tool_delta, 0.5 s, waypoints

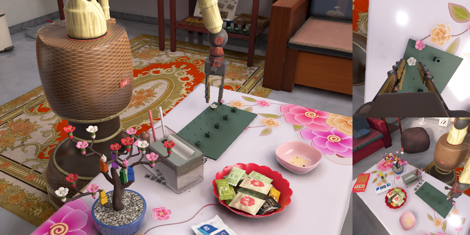R 161 782 1483, -2 100 0, 98 2 -20, 39. Base. Camera 855, -1 51 86, 100 1 0

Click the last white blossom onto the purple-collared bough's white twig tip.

R500501535499501501500 B500500500
